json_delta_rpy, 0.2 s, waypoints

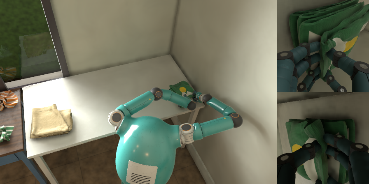R 597 -298 90, 64 32 -70, -54 -46 -71, 1, tips 0 -10 144, 12 8 146, -12 9 146. L 539 -230 88, 75 12 -65, 54 46 71, 7, tips 0 14 145, 12 -11 146, -12 -10 147. Base. Camera -757 -47 1608, 64 11 -76, 21 -98 4

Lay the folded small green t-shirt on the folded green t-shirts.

{"right": {"position": {"x": 0.0, "y": -0.1, "z": 0.0}, "grip": 0.20, "thumb": {"thumb_x": 0.0, "thumb_y": -12.8, "thumb_z": 1.0}, "index": {"index_x": 0.0, "index_y": 13.3, "index_z": 0.6}, "middle": {"middle_x": 0.0, "middle_y": 12.8, "middle_z": 0.6}}, "left": {"position": {"x": -0.1, "y": 0.0, "z": 0.0}, "rotation": {"roll": 0.2, "pitch": 0.1, "yaw": 0.0}, "grip": 0.21, "thumb": {"thumb_x": 0.0, "thumb_y": 9.3, "thumb_z": 0.0}, "index": {"index_x": 0.0, "index_y": -11.9, "index_z": 0.9}, "middle": {"middle_x": 0.0, "middle_y": -12.6, "middle_z": -0.1}}}
